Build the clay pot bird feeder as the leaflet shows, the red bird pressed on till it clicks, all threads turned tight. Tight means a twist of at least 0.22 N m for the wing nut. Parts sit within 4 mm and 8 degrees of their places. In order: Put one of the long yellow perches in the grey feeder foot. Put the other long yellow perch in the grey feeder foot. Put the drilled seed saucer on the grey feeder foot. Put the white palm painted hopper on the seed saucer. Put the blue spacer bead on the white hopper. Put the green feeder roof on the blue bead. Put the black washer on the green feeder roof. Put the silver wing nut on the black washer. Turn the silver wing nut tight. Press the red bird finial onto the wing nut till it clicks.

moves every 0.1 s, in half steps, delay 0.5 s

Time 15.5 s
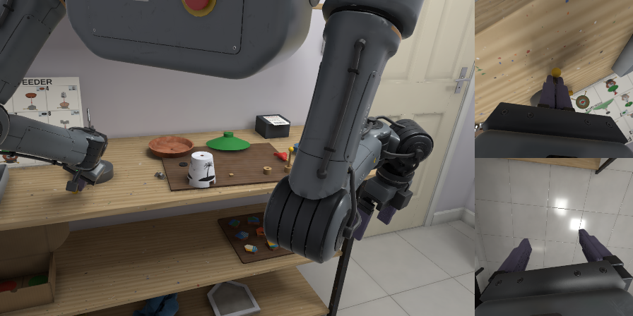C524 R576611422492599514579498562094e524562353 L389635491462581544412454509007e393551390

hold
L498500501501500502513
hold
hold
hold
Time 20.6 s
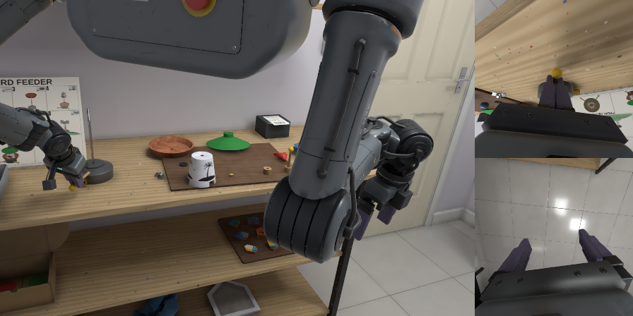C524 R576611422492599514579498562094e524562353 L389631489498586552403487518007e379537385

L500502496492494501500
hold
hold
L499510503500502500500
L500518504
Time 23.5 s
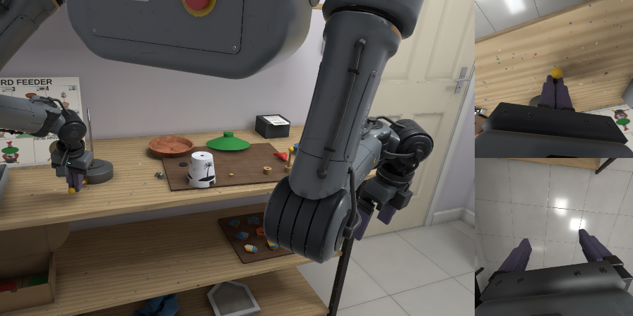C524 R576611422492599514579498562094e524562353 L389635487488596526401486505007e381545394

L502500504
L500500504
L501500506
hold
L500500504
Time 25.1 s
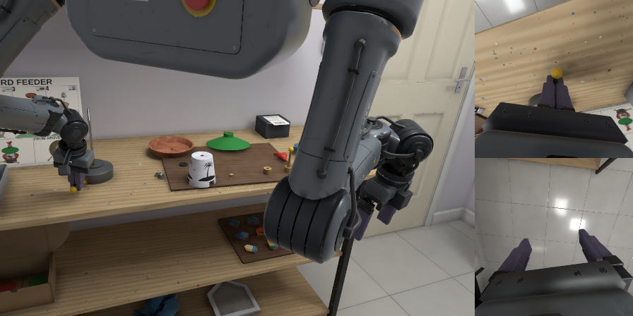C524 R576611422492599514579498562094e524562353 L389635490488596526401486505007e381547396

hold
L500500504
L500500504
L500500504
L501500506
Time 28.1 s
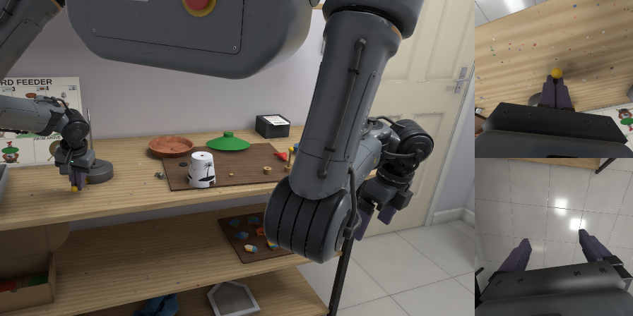C524 R577611422492599514579498562094e524562353 L389636492488596525401486506007e381548398

L499498507
L498498510
L498500510
hold
L500498509502498499500
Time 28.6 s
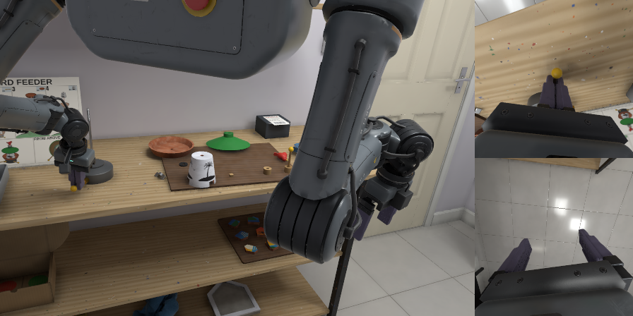C524 R576611421492599514579498562094e524562353 L388635492488596525401486506007e382548399

L502496510
L504494509
L501498508
hold
hold
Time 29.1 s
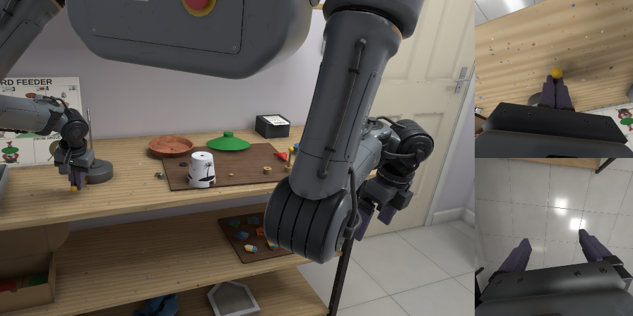C524 R576611421492599513579498562094e524562353 L388636492488596525401486505007e382548399

L500500509
hold
L500498509
L503498507
L505498507
L506498508
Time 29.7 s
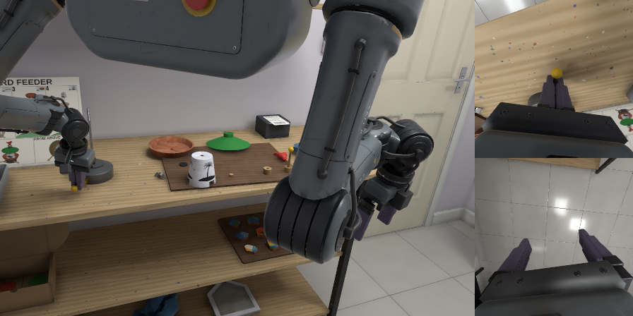C524 R576611421492599514579498562094e524562353 L388635492488596525401487505007e382548399

L508498508
L508500508
L508500508
L508502508
L507504506
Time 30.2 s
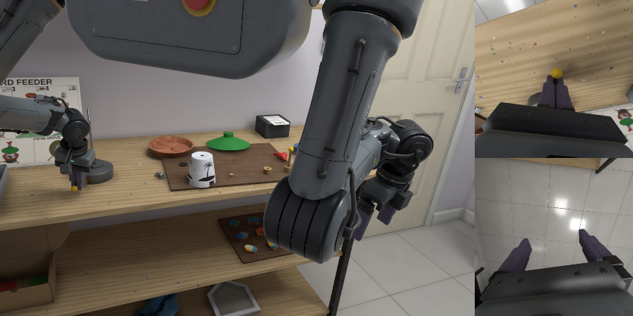C524 R576611421492599514579498562094e524562353 L389635492488596525401486504007e382549399

hold
L505504507
L504506505
L502506505
L502506504
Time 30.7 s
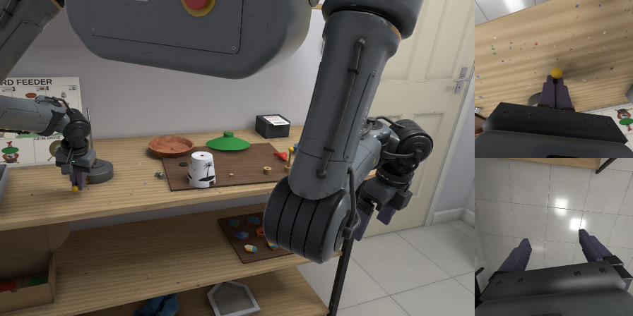C524 R576611421492599513579498562094e524562353 L389636492487596525401486504007e382548398

L500506504
L498504505
L497502503
L495502504
L493500505
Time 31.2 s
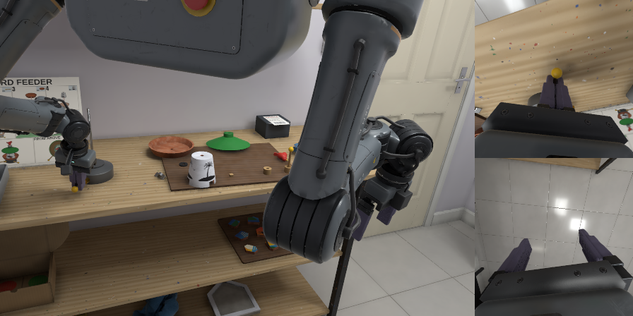C524 R576611421492599514579498562094e524562353 L389636492488596526401486504007e382548398

L491498504
hold
L492496506
L492492506
hold
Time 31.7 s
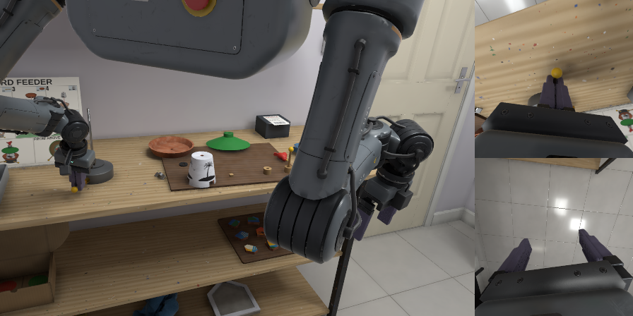C524 R577611422492599514579498562094e524562353 L389636492489596526401487505007e382548398

L497498508
L501502506504500498500
L501502508
hold
hold
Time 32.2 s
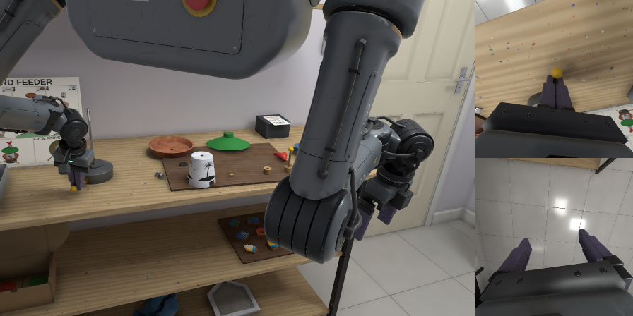C524 R577611422492599514579498562094e524562353 L388636492489596525401487506007e382548399

L503498507
L505496507
L508494508
L504496509
L499498507
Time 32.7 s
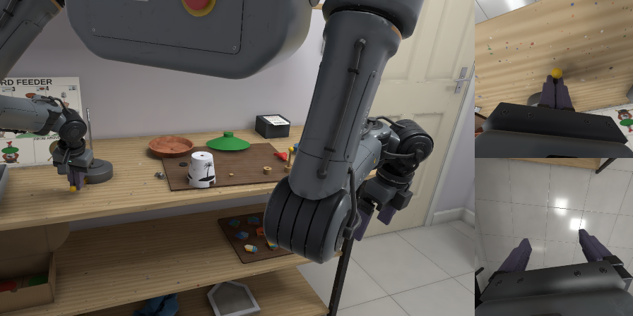C524 R576611421492599513579498562094e524562353 L388636492489596526401487505007e382548398

L497498508
hold
hold
hold
L500500509502498499500
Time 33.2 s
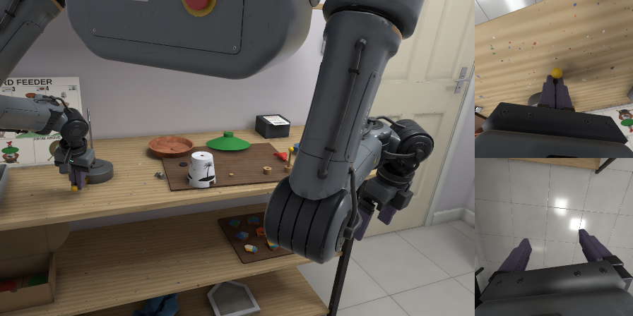C524 R577611421492599514579498562094e524562353 L388636492489596525401487505007e382549399

hold
L499500507
L499498507502500499500
L501496506
L501494508
L504492509
L506490508
L506492508
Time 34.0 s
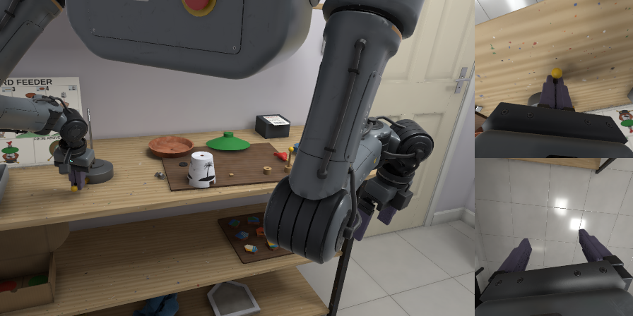C524 R576611421492599513579498562094e524562353 L388636492490596525401488505007e382549399

L504494509
hold
L500496509
L500496509
L502496510
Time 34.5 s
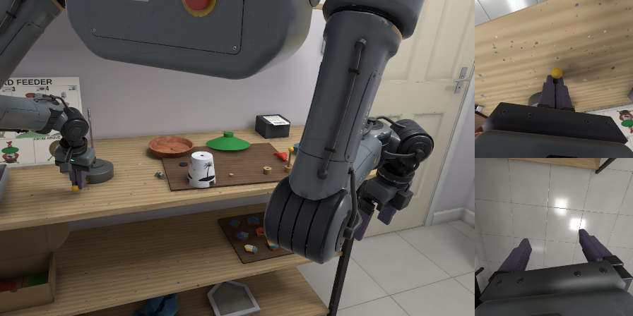C524 R577611421492599514579498562094e524562353 L389635492490596525401488505007e383549399

L502498510
L501498508
L501500508
hold
L501502506
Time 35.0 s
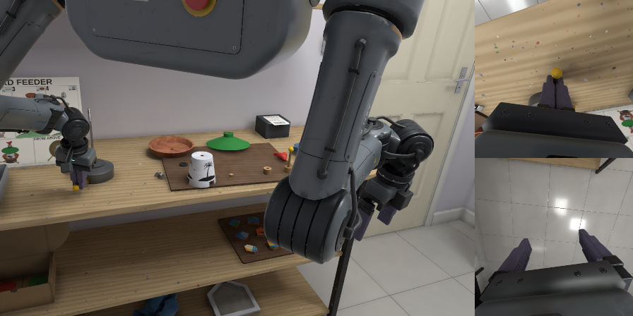C524 R576611421492599513579498562094e524562353 L390635492490596525401488505007e383549399

L501506506
hold
L498506505
L498508505
L497508503
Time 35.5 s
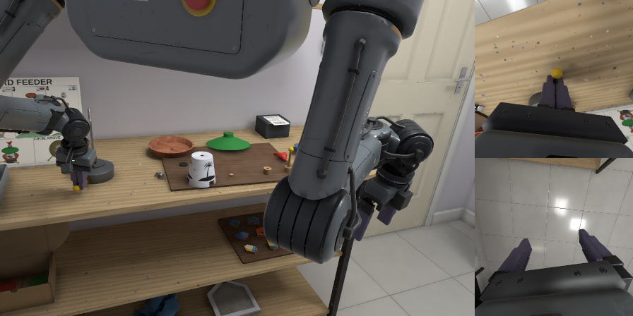C524 R576611421492599514579498562094e524562353 L390635492490596526401488505007e383549399

L495508502
L496506502
L497502503500500500500
L499500503499500498500
L499498503
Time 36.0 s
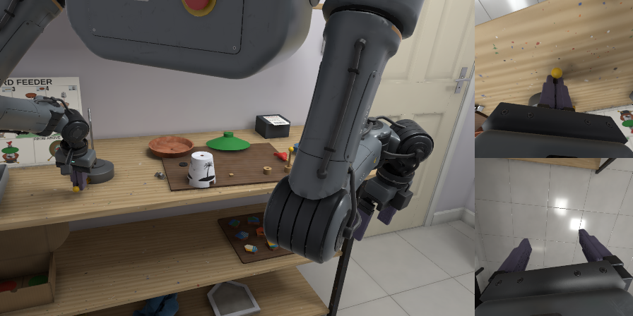C524 R576611421492599514579498562094e524562353 L390636492490596526401488505007e382549398

L502496504
L502496504502500499500
L502498505
L501500506
L501500506502500499500
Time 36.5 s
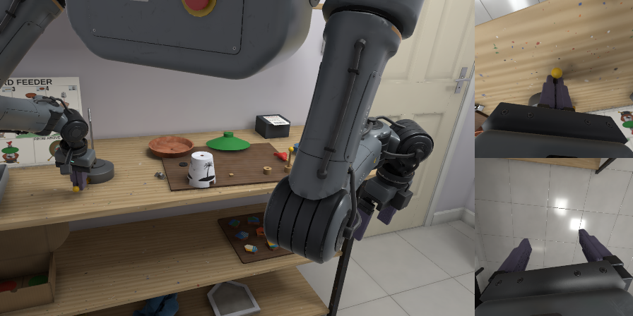C524 R576611422492599514579498562094e524562353 L389636492491596526401490505007e383549398

L500500509
L501500506
hold
hold
hold
L499500507
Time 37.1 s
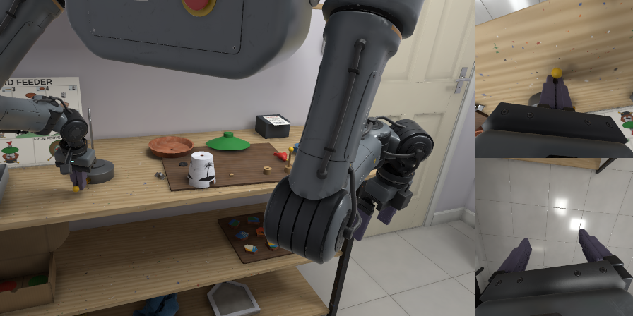C524 R576611421492599513579498562094e524562353 L389636492491596525401490504007e383549399

L496500506
hold
L493500505
L492498506
L490498507
L490498507
L489496505
L493496505
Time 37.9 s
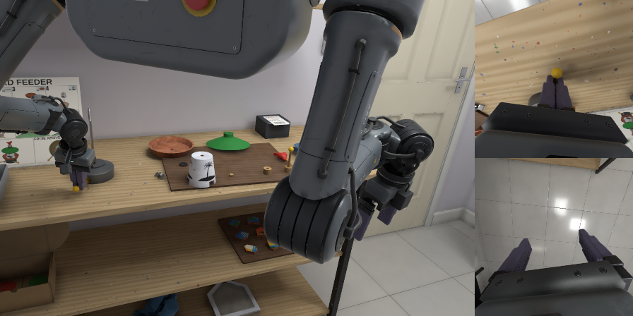C524 R577611421492599514579498562094e524562353 L389636492492596526401490505007e383549399

L498498505502498499500
L501498506
L500498509
L500498509502500499500
L500500509
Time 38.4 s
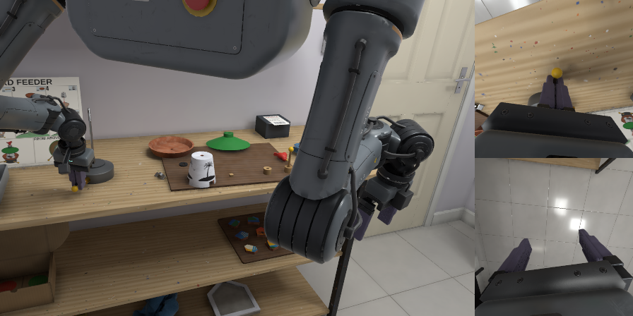C524 R577611421492599514579498562094e524562353 L389636492492596525401491505007e383549399

hold
hold
L501498506
L501498506502500499500
L499496507
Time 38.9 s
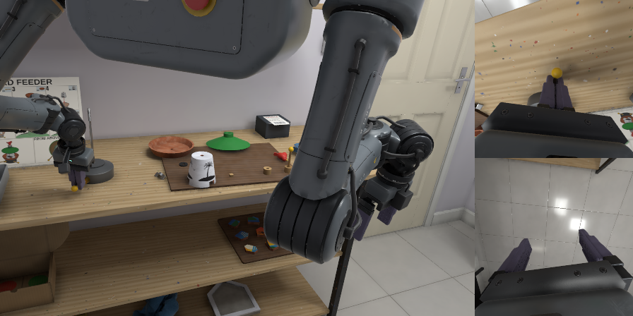C524 R576611421492599513579498562094e524562353 L388636493493597525400491504007e383550399

L500494509
L500492509
L500490509
L500488509
L498488510
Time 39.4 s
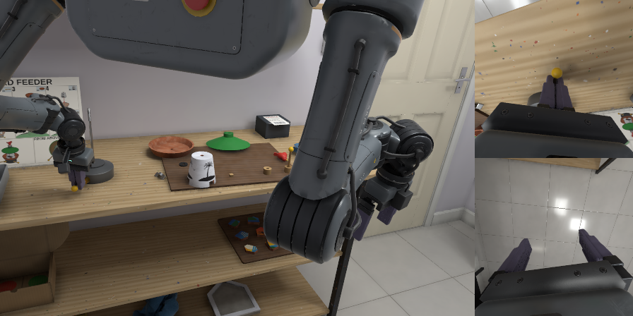C524 R576611421492599514579498562094e524562353 L388636493493597525400492504007e383550399

L500490511
hold
hold
hold
L500498511
